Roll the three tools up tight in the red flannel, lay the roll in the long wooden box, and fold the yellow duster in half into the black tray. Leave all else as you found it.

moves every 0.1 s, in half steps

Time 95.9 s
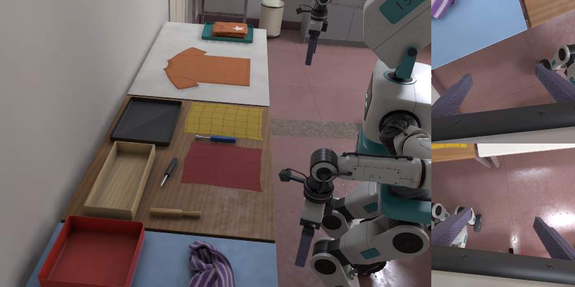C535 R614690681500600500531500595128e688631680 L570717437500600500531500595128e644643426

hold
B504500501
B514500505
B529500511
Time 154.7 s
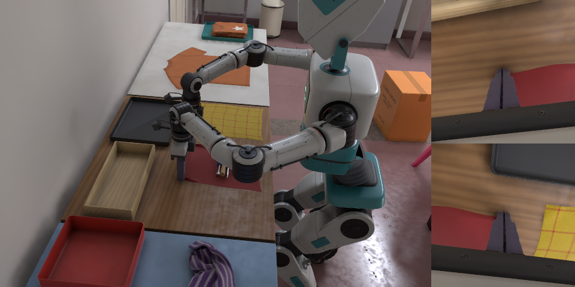C535 R488743583500600500510500600001e545666631 L482743531500600501510499600002e531679474

R499508504500500500500
hold
hold
R503490504 L504490497
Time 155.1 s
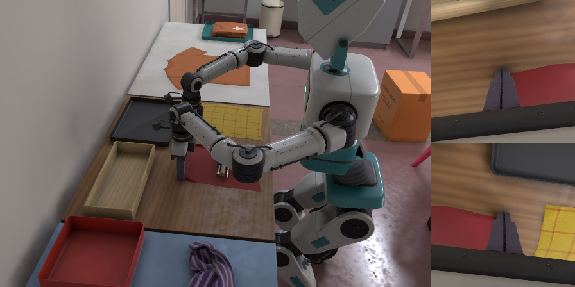C535 R488743583500600499510501600001e545666631 L483743531500600501510499600002e531679474

R507470503500500502500e503472514 L507472496500500502500
R515452501499500504500e507456525 L515454493501500504500
R525446501499500504500e508458531 L525446491501500506500
R535444501499500504500 L535442491503500506500
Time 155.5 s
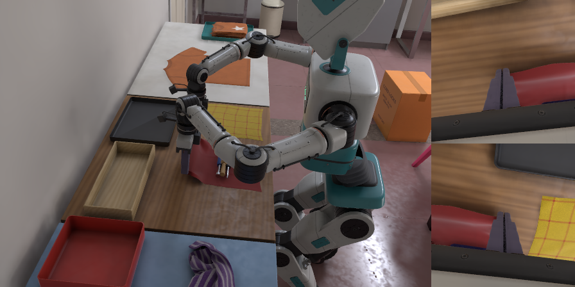C535 R492733582497600498510503599001e546659636 L487734531496600502510498599002e533676470

R545442499499500506500 L545440489503500504500
R555444497499502506500 L555444487503500504500
R563452498499502504500 L562454486503500504500
R571464496499500504500 L569466486503500506500
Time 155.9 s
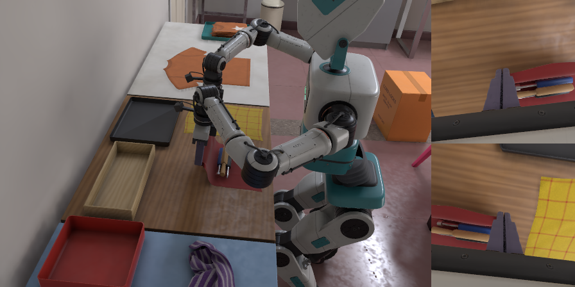C535 R504722581492600495510505599001e550650646 L499723529492600506510495599002e538672462

R575478498499500504500e524466538 L575478485503500506500
R577496497499500504500 L577494485503498504500
R575510498499500504500 L575510485503498504500
R567524499499502504500 L566526485501500504500e539500460
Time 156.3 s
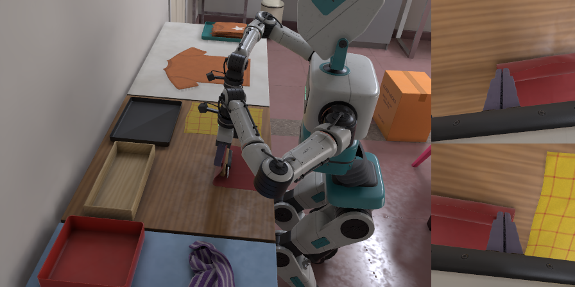C535 R520722579487599493509508599001e554645653 L515723527487599509510492599002e546673453

R559536499499502504500 L556536485500500502500
R545546501501500504500 L542544488500500502500
R529550504500500502500 L531550490500500502500
R517548505500502502500 L517546491500498502500
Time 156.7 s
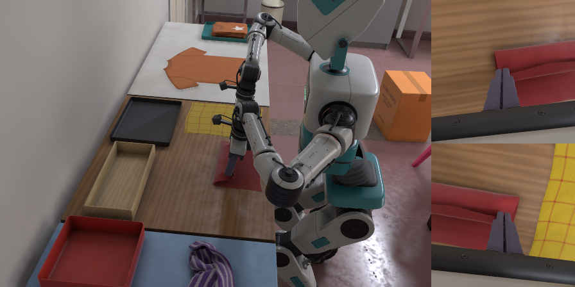C535 R529732578484598491510511599001e555647656 L523732526485598511510490599002e552674447

R509542506500502502500e496510499 L507542493500498502500
R501532506500500502500 L501532494500500502500
R497522507502500502510 L496522493500500502510
R498514509 L495512493
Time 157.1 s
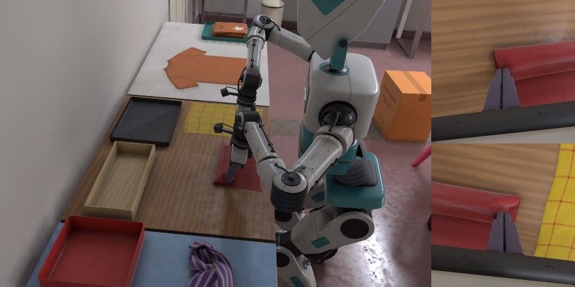C535 R529738578482598490510512599003e554649656 L523738526484598513510488599002e555677445

L496506493
R498502502 L500502498
R500500500
R500500500500500500500
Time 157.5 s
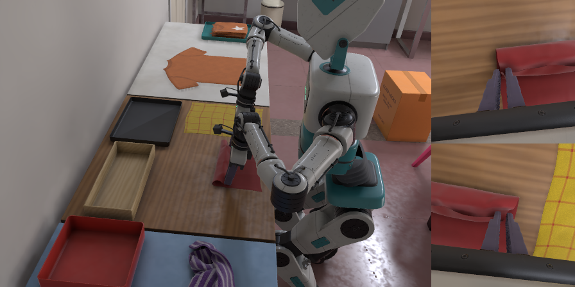C535 R529738579482598491510510599011e553650655 L523739525484598512510489599012e555677445

hold
hold
hold
R511484502 L509484494
R522466506500500498503 L518466490498500498503
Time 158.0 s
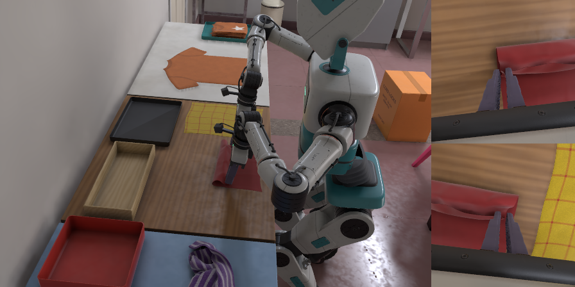C535 R530736580482598491510511599011e554649656 L524736524484598512510489599012e556676444

R532458506500500492500 L531458490496500491500
R539464502502498479508 L539462490494502481508
R542476498505498464500 L544478495490502467500
R543490492505498454504 L545490501485502456504
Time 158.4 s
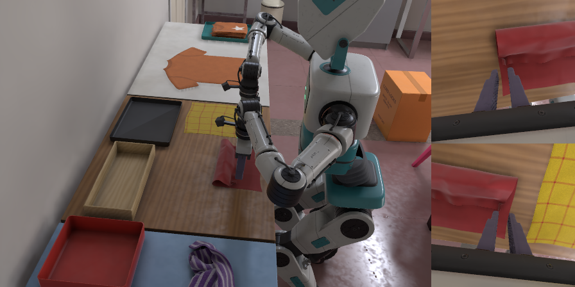C535 R537729580497600493511507599019e555647657 L532730523497600508510493599020e553674446

R539498490505498454500 L542496504485502456500
R533496491504498460500 L535496503486502462500
R525496493502498471500 L525496501491502473500
R516498497501498484500 L515498501495502483500
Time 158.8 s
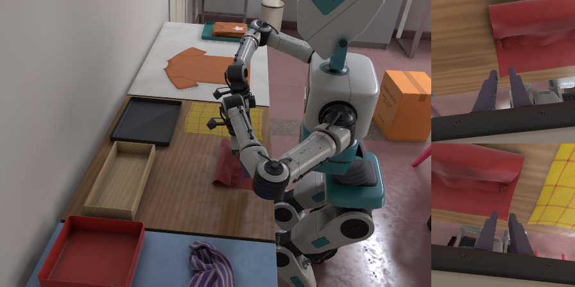C535 R545729578526596496510501599023e551653651 L539729524525597498510499599024e545675454

R506500499500500492500 L508500500
R502500500e499496494
R500500500
hold
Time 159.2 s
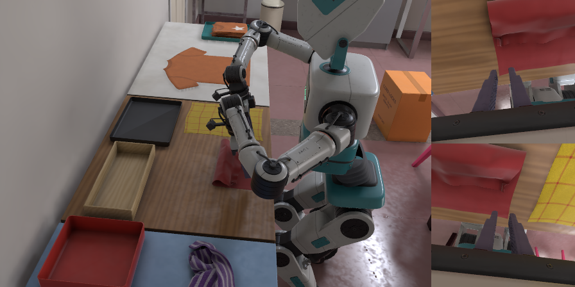C535 R546728578530595497510500599023e551653650 L540728524528596497510500599024e544675455

R500502500 L502502500
R512512500500500502500 L512512500
R526526499501500504500 L526524497498500502500
R540538496501500506500 L540538494499500506500
